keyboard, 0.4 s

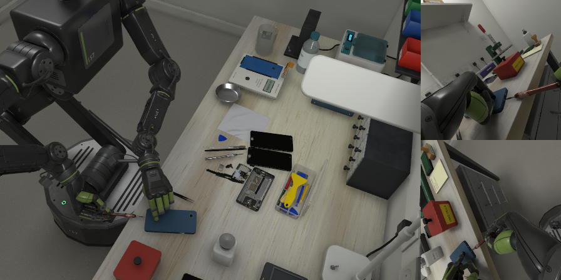R -204 1018 555, 95 24 -18, -30 85 -44, 0, tips 19 46 121, 21 60 127, 4 53 124, -9 40 66, -22 39 59. L -63 1016 543, 20 79 -58, -28 62 74, 0, tips 22 -44 80, 17 -50 125, 6 -43 74, -10 -40 66, -22 -39 60. Camera 1783, 7 77 64, 100 -9 0

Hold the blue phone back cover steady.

R> d1 r4 q1 j2 L> index 0 3 -1
